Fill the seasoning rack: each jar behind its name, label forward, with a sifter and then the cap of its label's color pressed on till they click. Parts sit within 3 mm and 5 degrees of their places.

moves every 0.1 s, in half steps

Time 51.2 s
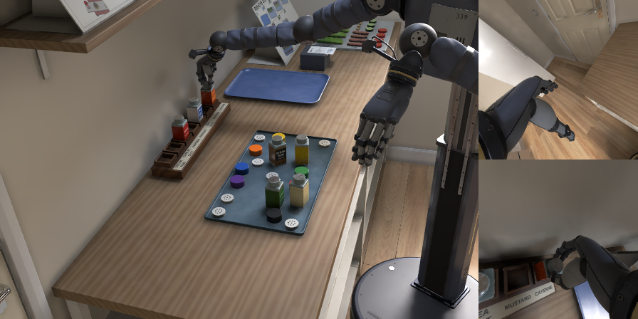C534 R450728725500600500447500585028t514526624i523569625m506569625r490543556l478542551e540666683 L555660491500600500572500570096t515512623i521394624m504394625r487393622l472396602e642640476

R500500500t500504500i500498500m500498500
R500498500t500499500i500501500m500501500
Rt500498500i500502500m500502500
Rt500497500i500504500m500503500
R502494500t500496500i500504500m500504500
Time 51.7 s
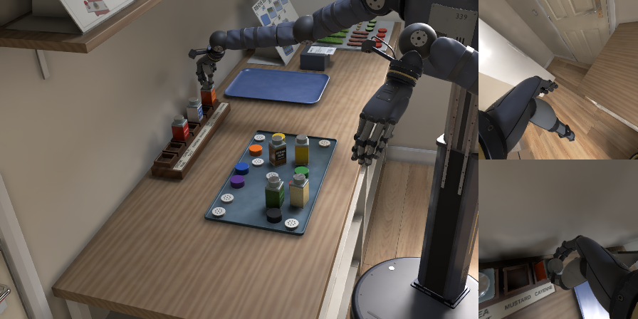C534 R450728725500600500447500585033t513523624i523571625m506571625r490543556l478542551e540666684 L555660491500600500572500570096t515512623i521394624m504394625r487393622l472396602e642640476

R502478500t501494500i500505500m500505500r500498504l500499504
R501464496498498500500r500499503l500499503
R503460471498488500500r500498507l501498506
R509464441500478500500t501496500i500503500m501503500r500499504l500500503e539510525
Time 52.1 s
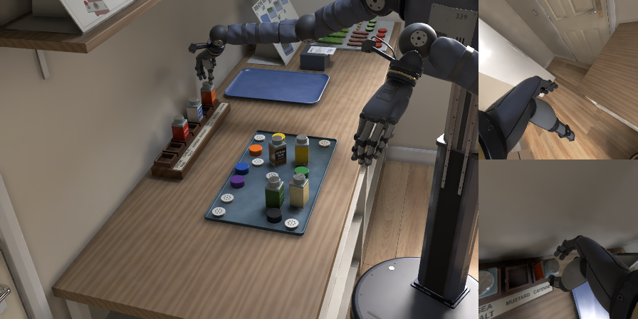C534 R450722723500600500444500583043t514518624i523576625m506576625r490541559l478540554e544666686 L555660491500600500572500570096t515512623i521394624m504394625r487393622l472396602e642640476

R515472416500472500500l500501503e545516524
R518476399500468500500r500500502l500500502
R520484392500466500500m500501500r500500502
R522490390500466498500r500500502
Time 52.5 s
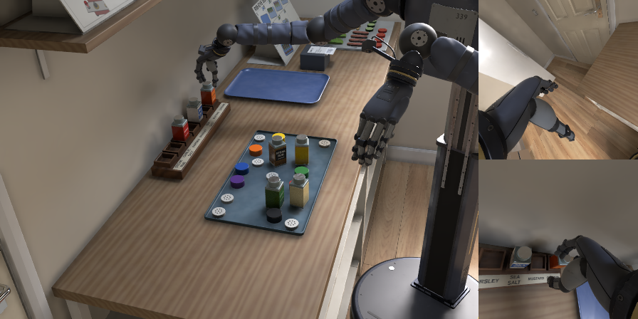C534 R454716702499600501427499568049t515515624i524578625m507579625r490540564l478540558e553671690 L555660491500600500572500570096t515512623i521394624m504394625r487393622l472396602e642640476

R524496392498466498500r500500502l501500501
R526498391498466500500r500500502l501500501e525512503
R531504392498466500500
R533506394498466498500l500499501
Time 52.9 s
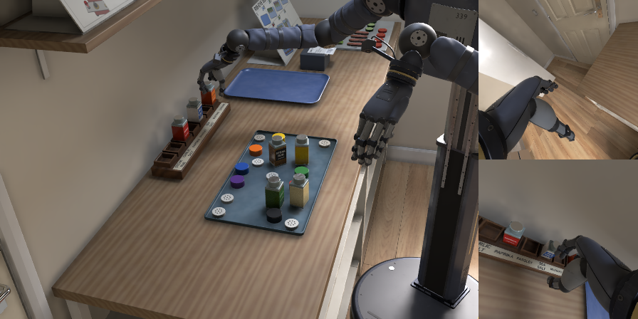C534 R460716679500600500412499547049t515515624i524578625m506579625r490540566l479540559e559674691 L555660491500600500572500570096t515512623i521394624m504394625r487393622l472396602e642640476

R535508396500466498500
R537508395500466500500
R540510397498466500500e510506500
R542510398498466498500
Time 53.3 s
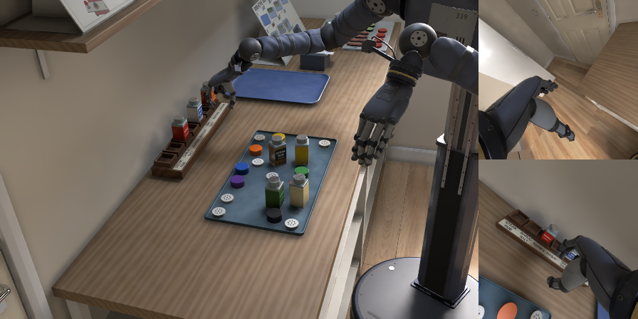C534 R468718656500600500403500524049t515515624i524578625m506579625r490540566l479539560e562676690 L555660491500600500572500570096t515512623i521394624m504394625r487393622l472396602e642640476

R544510400500466498500
R547508402500466500500
R551508403498466500500
R553508402498466500500e497504494
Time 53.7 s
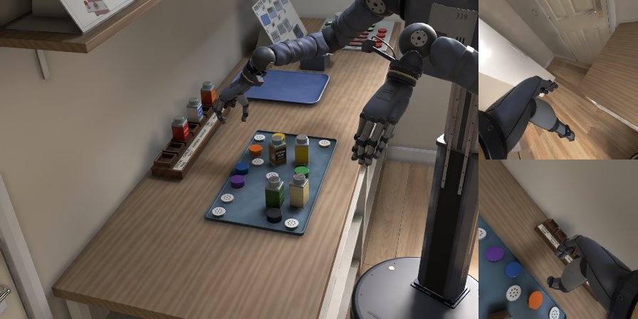C534 R478720635500600501400500498049t515515624i524578625m506579625r490540566l479539560e563678689 L555660491500600500572500570096t515512623i521394624m504394625r487393622l472396602e642640476

R555508404498466498500
R556508408500466498500
R560510409500466500500
R563508411498466500500
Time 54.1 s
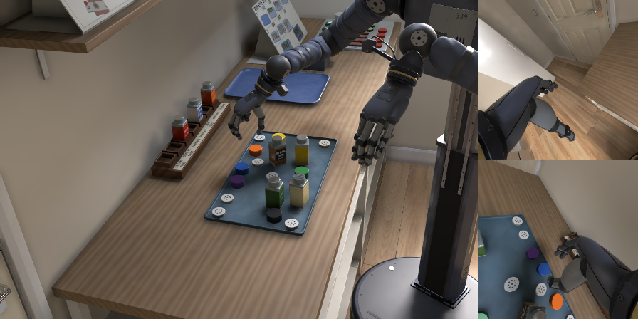C534 R489722617500600501403500476049t515515624i524578625m506579625r490540566l479539560e561680686 L555660491500600500572500570096t515512623i521394624m504394625r487393622l472396602e642640476

R565508412498466498500
R565508412500466498500
R567510414500468500500
R568512418498468500500
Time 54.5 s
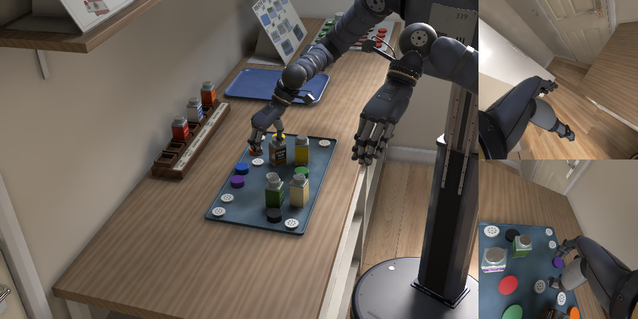C534 R505724595500600501414500449049t515515624i524578625m506579625r490540566l479539560e559684680 L555660491500600500572500570096t515512623i521394624m504394625r487393622l472396602e642640476

R569512422498472500500
R566510429500480498500
R556508441
R544508455
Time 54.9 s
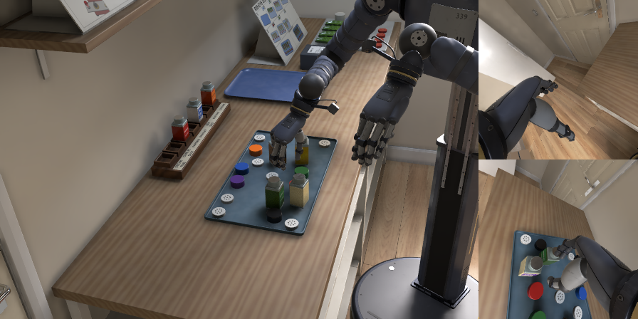C534 R519726579500600501422501437049t515515624i524578625m506579625r490540566l479539560e560691671 L555660491500600500572500570096t515512623i521394624m504394625r487393622l472396602e642640476

R531506468498500500500
R521502480
R511500492
hold
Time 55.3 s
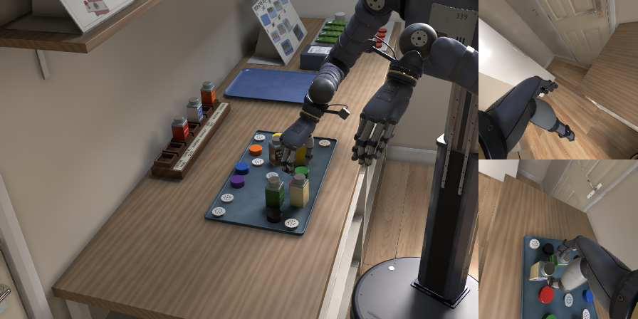C534 R524727574500600500422500437049t515515624i524578625m506579625r490540566l479539560e562694667 L555660491500600500572500570096t515512623i521394624m504394625r487393622l472396602e642640476

hold
hold
R500502500
hold
R500502502
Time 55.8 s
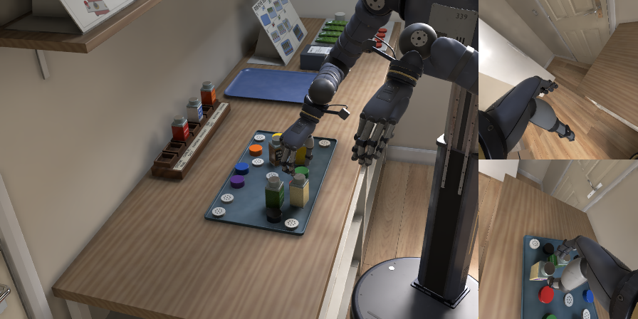C534 R524727574500600500422500437049t515515624i524578625m506579625r490540566l479539560e562694667 L555660491500600500572500570096t515512623i521394624m504394625r487393622l472396602e642640476

hold
hold
hold
R500516500
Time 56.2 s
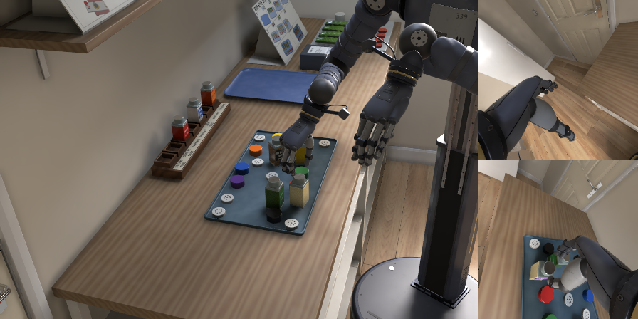C534 R523728575500600500422500437049t515515624i524578625m506579625r490540566l479539560e562694667 L555660491500600500572500570096t515512623i521394624m504394625r487393622l472396602e642640476

R500532500
R500538500e505500503
R500534500t500504500i500496500m500496500
R500522500t500505500i500498500m500498500
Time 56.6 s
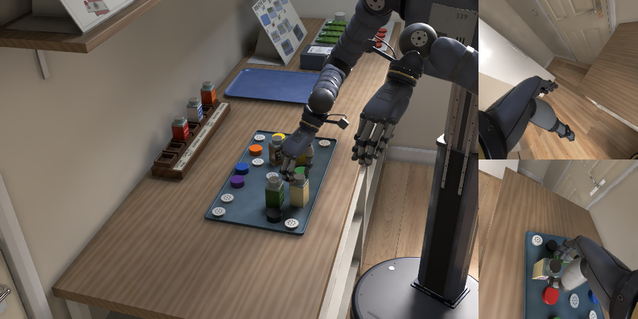C534 R523735575500600500422500437046t515516624i523577625m506577625r490540566l479539560e564694668 L555660491500600500572500570096t515512623i521394624m504394625r487393622l472396602e642640476

R502512500t500503500i500497500m500497500
Rt500504500i500498500m500498500
Rt501510499i500495500m500494499r500500497l501500498
Rt500502500i500499500m500499500r499500500l501500500
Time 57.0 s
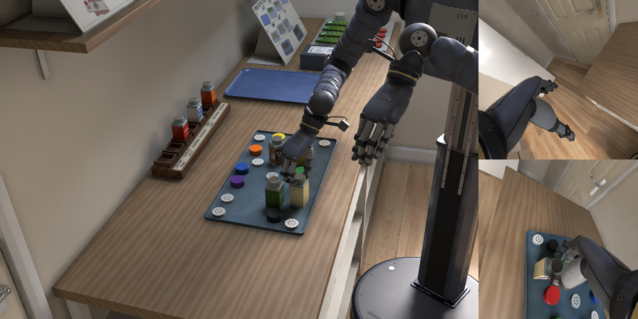C534 R524736575500600500422500437034t516523624i523573625m506573625r490540565l479539559e564694668 L555660491500600500572500570096t515512623i521394624m504394625r487393622l472396602e642640476

Rt500507499i500496500m500496499r500500499l500500499
Rt500510498i500494499m500495499r500500497l500500498
Rt501515497i499492499m500493498r500500497
Rt501512497r500500497l501501497
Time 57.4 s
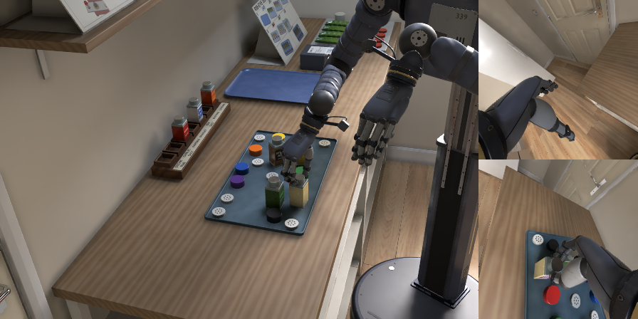C534 R524736575500600500422500437029t515527624i523571625m506570624r490540562l479539556e564694668 L555660491500600500572500570096t515512623i521394624m504394625r487393622l472396602e642640476

Rt501514496i499492498m500492498r500500497
R500498500l501501498
R500490500i499491498r500500497l500500498
R500478500l500500498
R500462500r500501497l500500498
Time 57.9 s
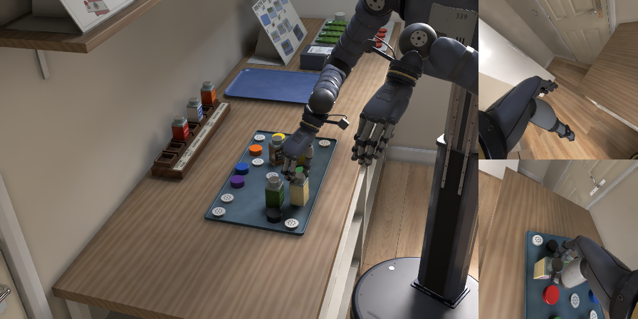C534 R524734575500600500422500437028t515526623i524570625m507570624r490540559l479540554e564694668 L555660491500600500572500570096t515512623i521394624m504394625r487393622l472396602e642640476

R500450500
R500450500l500501498
R500460500
R500478500r500501499
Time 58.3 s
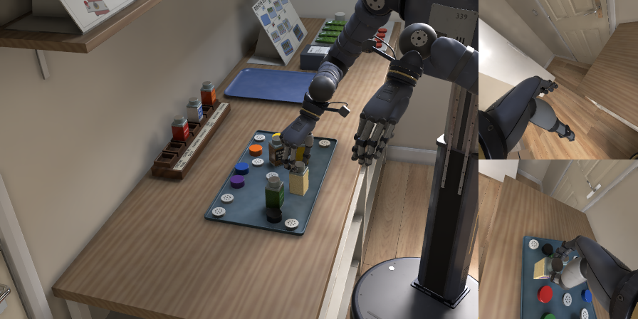C534 R524725575500600500422500437028t515526623i523570625m507570624r490541557l478541552e561693667 L555660491500600500572500570096t515512623i521394624m504394625r487393622l472396602e642640476

R500492500
hold
Rr499502499l500501500
R500496500
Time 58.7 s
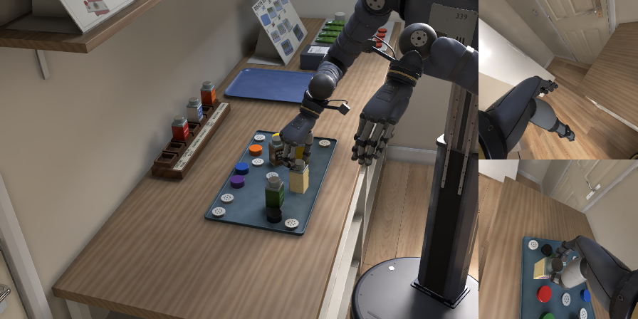C534 R524724575500600500422500437028t515526623i523570625m507570624r490543556l478542551e560693667 L555660491500600500572500570096t515512623i521394624m504394625r487393622l472396602e642640476

R498480500
R496462501500502500500
R488444502500510500500
R474432505500522500500
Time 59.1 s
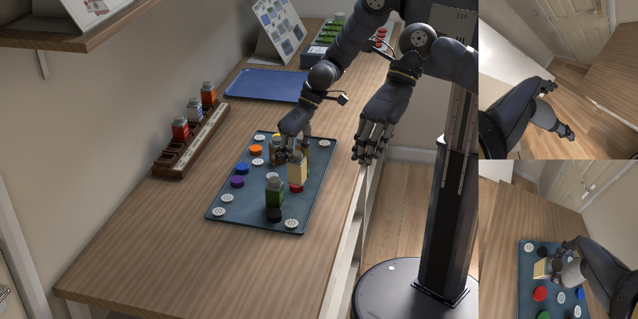C534 R521714575500600500419500441028t515526623i523570625m507570624r490543556l478542551e558693665 L555660491500600500572500570096t515512623i521394624m504394625r487393622l472396602e642640476

R445438510500530500500
R418452518502536500500
R403468524502536500500
R398480530500536500500
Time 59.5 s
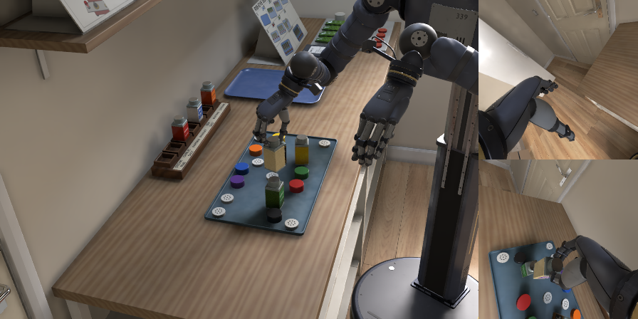C534 R503705579501600500407501464028t515526623i523570625m507570625r490543556l478542551e551693657 L555660491500600500572500570096t515512623i521394624m504394625r487393622l472396602e642640476

R396488534500538500500
R400494539500538502500
R402502543500536502500e471486489
R403506547500536502500e472484491
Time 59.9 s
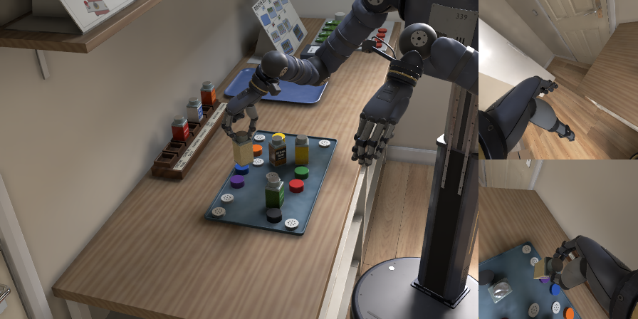C534 R481705588501600500400501492028t515526623i523570625m507570625r490543556l478542551e545690654 L555660491500600500572500570096t515512623i521394624m504394625r487393622l472396602e642640476

R404508551500536502500e475486488
R407510556500538502500e477486486
R412510559500538502500e475484488
R414510563500536502500t502514497i499493499m499493498
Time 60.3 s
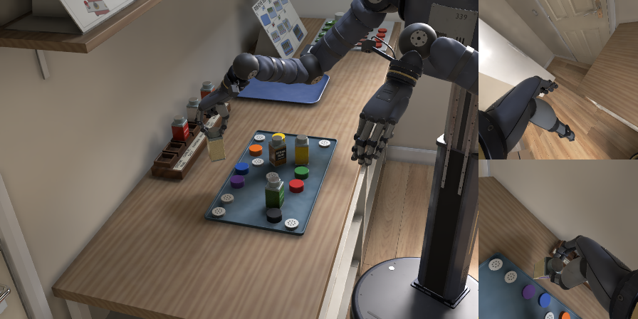C534 R461707600501600500402501520028t515526623i523570625m507570625r490543556l478542551e539687651 L555660491500600500572500570096t515512623i521394624m504394625r487393622l472396602e642640476

R417510569500536502500
R420510572500538502500
R423510576502538502500
R427510579502536502500
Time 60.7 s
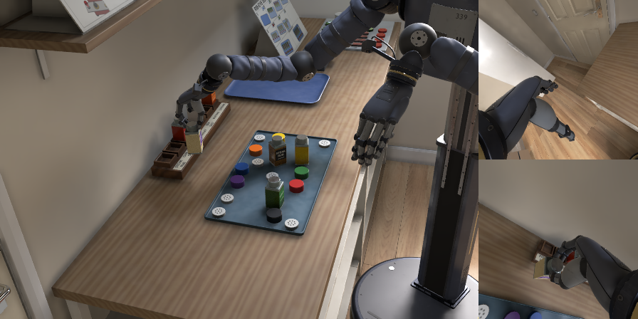C534 R444710616501600500411501546028t516526624i523570625m506569625r490543556l478542551e533682647 L555660491500600500572500570096t515512623i521394624m504394625r487393622l472396602e642640476

R430514582500536502500
R434520584500536502500
R442528580500530502500
R449530575502520502500
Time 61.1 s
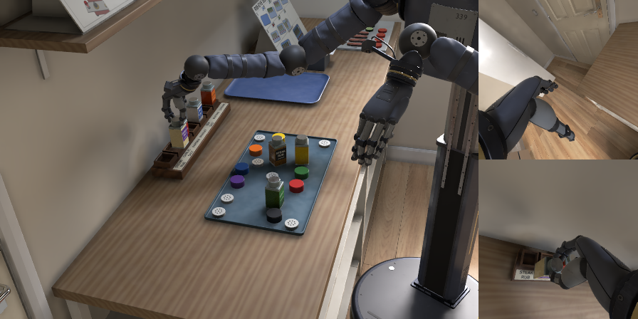C534 R430715634501600499425501566028t516526624i523570625m506569625r490543556l478542551e526675644 L555660491500600500572500570096t515512623i521394624m504394625r487393622l472396602e642640476

R459526565502510502500
R469520553
R480514536
R488508523
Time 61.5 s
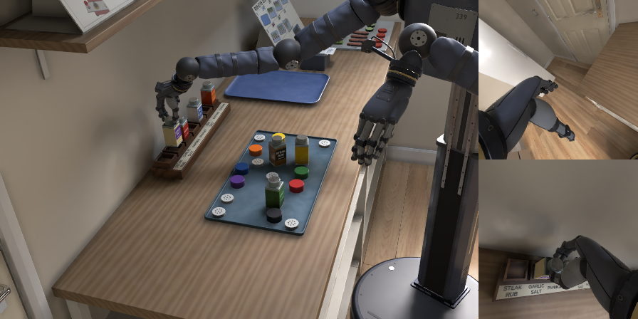C534 R425720643501600500427501568028t516526624i523570625m506569625r490543556l478542551e522670643 L555660491500600500572500570096t515512623i521394624m504394625r487393622l472396602e642640476

R494502511
R499500504
hold
hold
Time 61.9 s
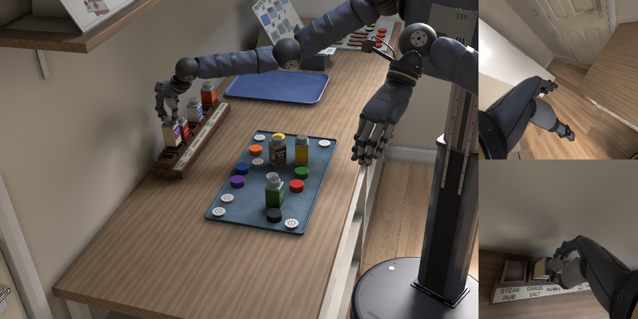C534 R424720645500600500426500568028t516526624i523570625m506569625r490543556l478542551e522669644 L555660491500600500572500570096t515512623i521394624m504394625r487393622l472396602e642640476

hold
hold
R502496498
hold
hold
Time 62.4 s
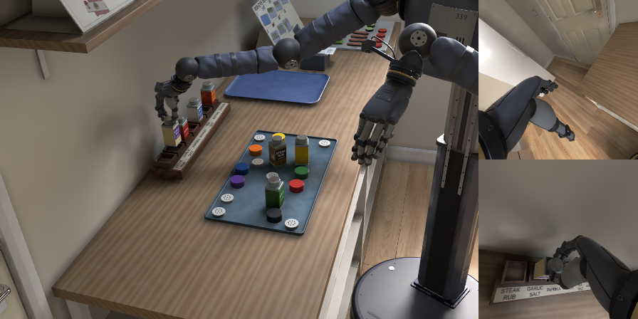C534 R424720644500600500426500568028t516526624i523570625m506569625r490543556l478542551e522669644 L555660491500600500572500570096t515512623i521394624m504394625r487393622l472396602e642640476

Rt500514496i499492498
hold
hold
R500508500500496500500
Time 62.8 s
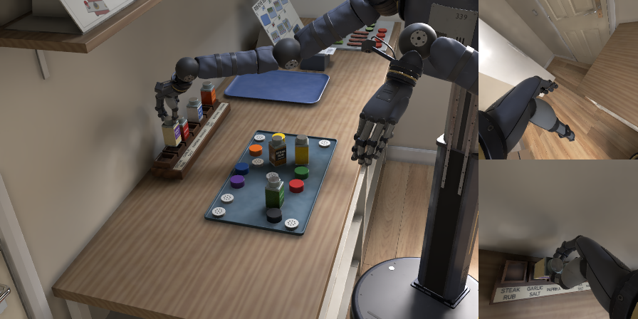C534 R424720645500600500426500568028t515526624i523570625m506569625r490543556l478542551e522669644 L555660491500600500572500570096t515512623i521394624m504394625r487393622l472396602e642640476

R500516498500494500500
R500522498
R500522500
R500520500
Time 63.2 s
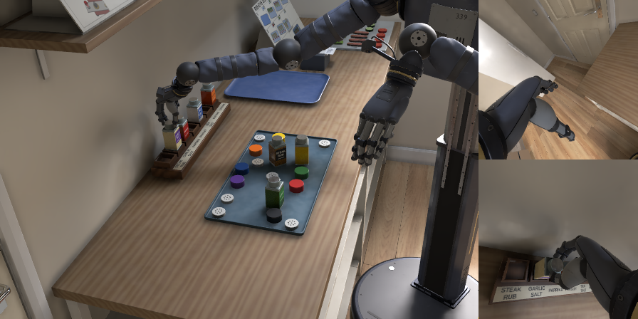C534 R423725644500600500425500566028t515526624i523570625m506569625r490543556l478542551e522670643 L555660491500600500572500570096t515512623i521394624m504394625r487393622l472396602e642640476

R502518500
R502514498
R502512500
hold
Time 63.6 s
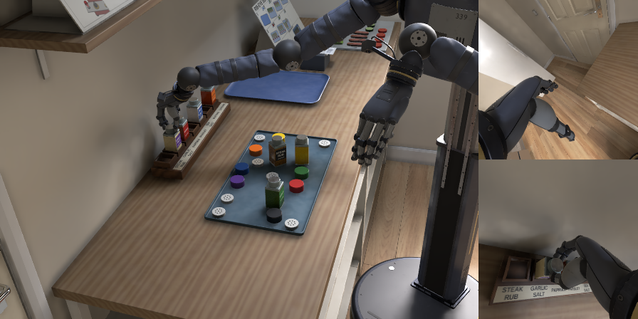C534 R424728644500600500425500566028t515526624i523570625m506569625r490543556l478542551e522670642 L555660491500600500572500570096t515512623i521394624m504394625r487393622l472396602e642640476

R500502500
hold
hold
R500500500t501511498i500494499m500495499
R500498500t500504500i500498500m500498500
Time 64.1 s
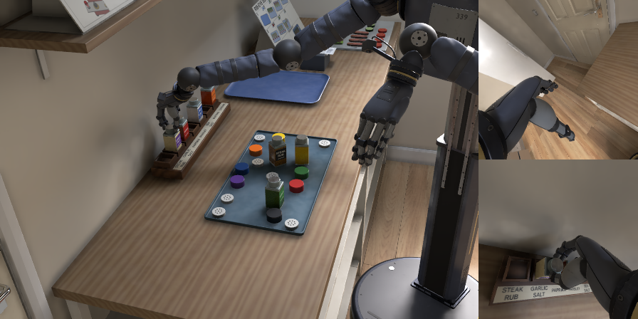C534 R424728644500600500425500566028t515526624i523569625m506569625r490543556l478542551e522670642 L555660491500600500572500570096t515512623i521394624m504394625r487393622l472396602e642640476

Rt500499500i500501500m500501500
R500498500t500498500i500502500m500502500
R500498500t500497500i500504500m500503500
R500494500t500496500i500504500m500504500
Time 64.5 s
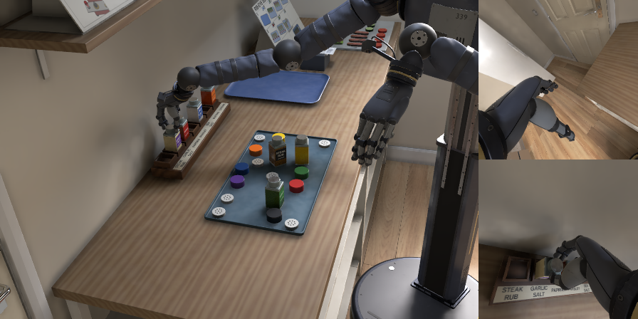C534 R424728644500600500425500566035t514523624i524573625m506572625r490543556l478542551e522670642 L555660491500600500572500570096t515512623i521394624m504394625r487393622l472396602e642640476

R500478500t500494500i500505500m500505500r500498504l501498503
R504464497r500499503l500499503
R523462481500498500500r500498507l500499504
R546466463t501496500i500503500m501503500r500499504l500499502e530534529
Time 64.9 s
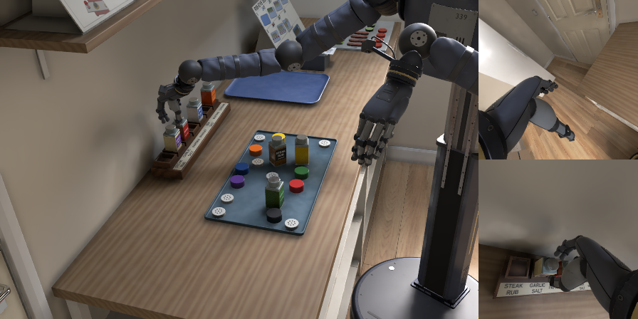C534 R427721641500600500424500565044t514518624i524577625m506576625r490541561l478541555e524672644 L555660491500600500572500570096t515512623i521394624m504394625r487393622l472396602e642640476

R565474445i500502500l501498504
R577480435r500500502
R582492428t500499500r500500502
R582500428500498498500r500500502l501500502
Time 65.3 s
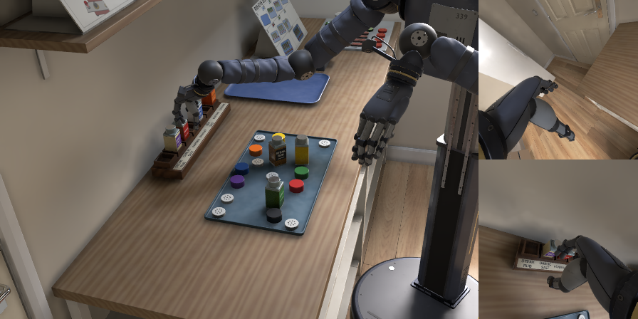C534 R443717627499600500424499565049t515515624i524578625m507579625r490541564l478539558e533681648 L555660491500600500572500570096t515512623i521394624m504394625r487393622l472396602e642640476

R580508428r500500502
R580512428
R582514428500498498500e534532487
R582514428e534528485
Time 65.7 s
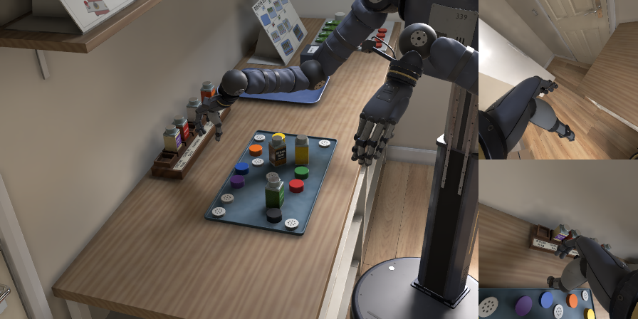C534 R461720612500600500423500564049t515515624i524578625m507579625r490541566l479539559e541689646 L555660491500600500572500570096t515512623i521394624m504394625r487393622l472396602e642640476

R582514428
R582514428
R582516428500498498500
R580514428
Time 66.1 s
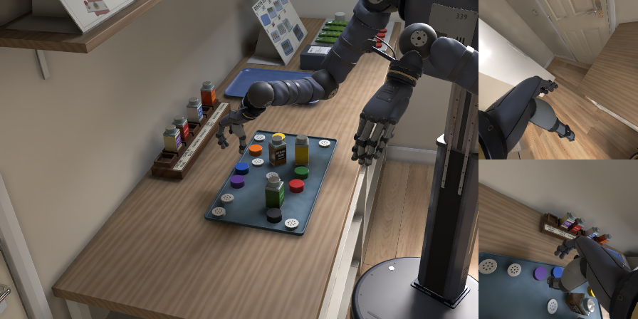C534 R478723596500600500422500563049t515515624i524578625m507579625r490541566l479539559e549695640 L555660491500600500572500570096t515512623i521394624m504394625r487393622l472396602e642640476

R580512428500498500500e531520468
R578514430
R575514435
R572512438
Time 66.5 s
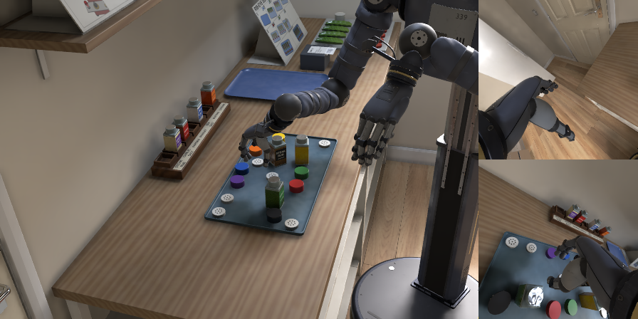C534 R495725581499600500422500563049t515515624i524578625m507579625r490541566l479539559e556700632 L555660491500600500572500570096t515512623i521394624m504394625r487393622l472396602e642640476

R561510448
R547508459
R531506472
R521504482
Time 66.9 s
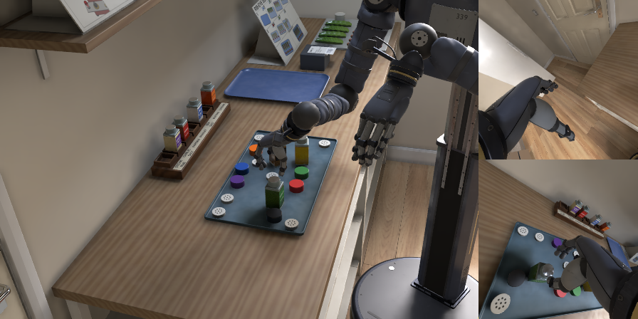C534 R505727573500600500422500563049t515515624i524578625m507579625r490541566l479539559e562701626 L555660491500600500572500570096t515512623i521394624m504394625r487393622l472396602e642640476

R509502492
R504500497
hold
hold
R500516500e500500508
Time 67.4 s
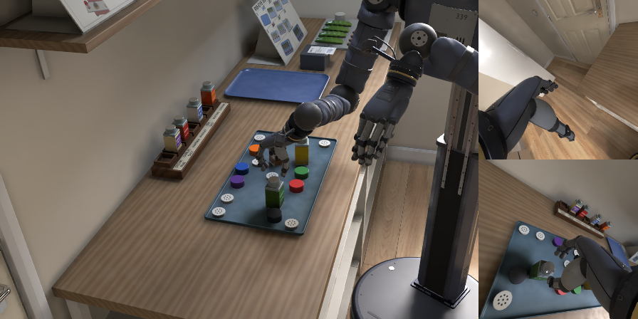C534 R505727572500600500422500563049t515515624i524578625m507579625r490541566l479539559e562702625 L555660491500600500572500570096t515512623i521394624m504394625r487393622l472396602e642640476

R500534500
R500540500
R500534500t500504500i500496500m500496500
R500522500t500505500i500498500m500498500
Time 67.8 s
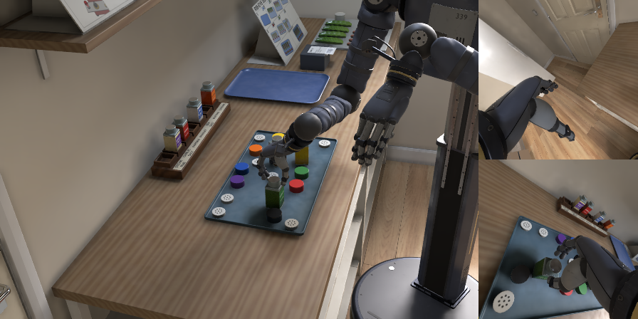C534 R505735572500600500422500563046t515516624i524577625m507577625r490541566l479539559e564702626 L555660491500600500572500570096t515512623i521394624m504394625r487393622l472396602e642640476

R500512500t500503500i500497500m500497500
Rt500505500i500497500m500498500
Rt501510498i500494499m500495499r500500498l500501498
Rt500502500i500499500m500499500r500499500l500501500
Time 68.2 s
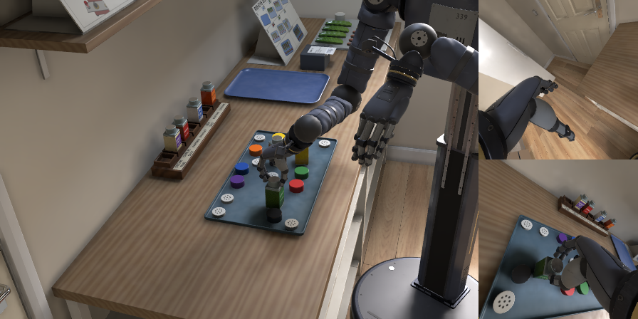C534 R505736572500600500422500563034t516524624i524572625m507573625r490541565l479539558e564702626 L555660491500600500572500570096t515512623i521394624m504394625r487393622l472396602e642640476

Rt500506499i500496499m500496499r500500499l500500499
Rt500510498i499494499m499494499r500500497l500500498
Rt501515497i499492499m499492499r500500497
Rm500494499r500500497l501501497
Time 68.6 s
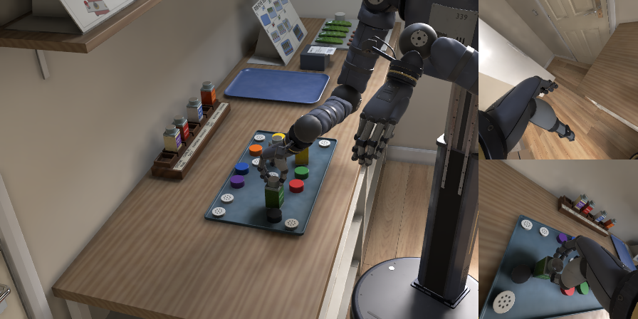C534 R505736572500600500422500563029t516527623i523570625m506570625r490540562l478539556e564702626 L555660491500600500572500570096t515512623i521394624m504394625r487393622l472396602e642640476

Rt501514497i499492499m500493499r500500497
R500498502i499491498m500492498l501501498
R500490502t501514496r500501497l500500498
R500480500t501515496l500500498
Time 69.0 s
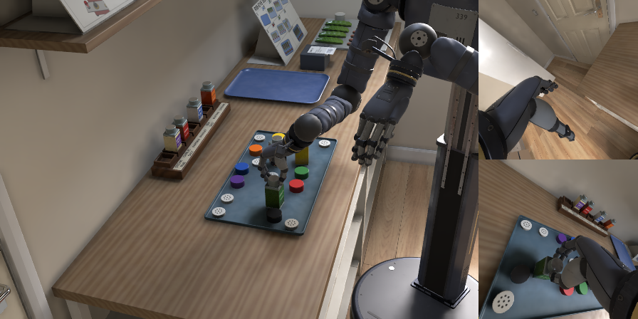C534 R505735572500600500422500563028t516526624i523569625m506569625r490541559l479540554e564702626 L555660491500600500572500570096t515512623i521394624m504394625r487393622l472396602e642640476

R500462500
R500450500r500501498l500501498
R502450500
R502460500e501498486
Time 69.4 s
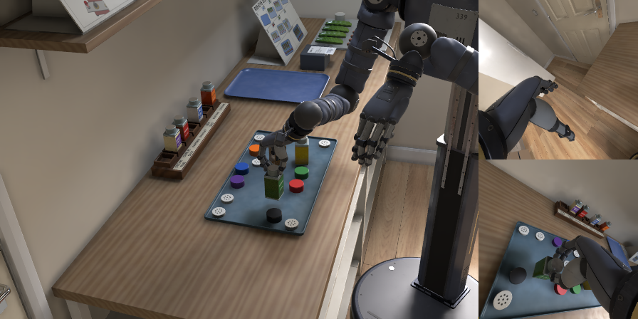C534 R505725572500600500422500563028t516526624i523569625m506569625r490542557l478541552e562701625 L555660491500600500572500570096t515512623i521394624m504394625r487393622l472396602e642640476

R500478500t500515496r500501499l500501499e510502486
hold
hold
hold
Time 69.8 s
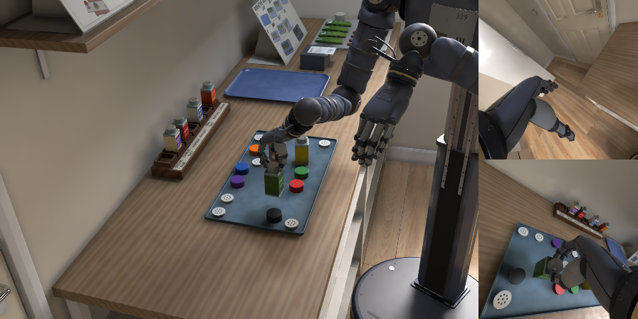C534 R505724572500600500422500563028t515526624i523569625m506569625r490543556l478542551e563702623 L555660491500600500572500570096t515512623i521394624m504394625r487393622l472396602e642640476

R485494509
R469488520
R453482531500498500500
R439476542
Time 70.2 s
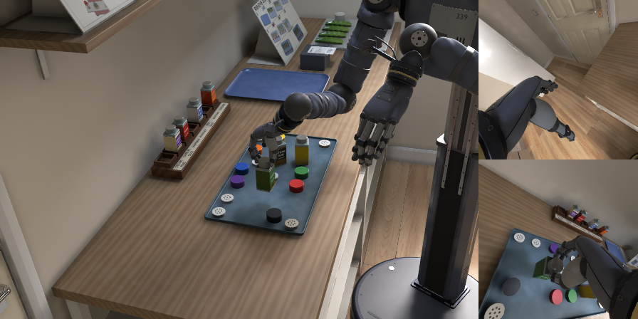C534 R498721577500600500422500562028t515526624i523569625m506570625r490543556l478542551e560701625 L555660491500600500572500570096t515512623i521394624m504394625r487393622l472396602e642640476

R428472552500498500500
R422470560500498500500
R420468564500498500500e454478537
R421468566e455476541
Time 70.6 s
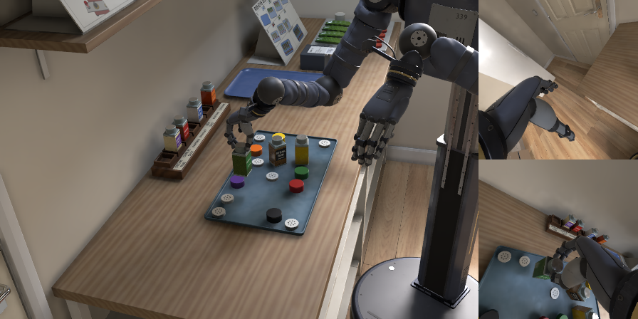C534 R481715590501600500421500561028t515526624i523569625m506570625r490543556l478542551e551697631 L555660491500600500572500570096t515512623i521394624m504394625r487393622l472396602e642640476

R424468571500498502500
R428468573498496502500
R433468576
R436468579500498500500
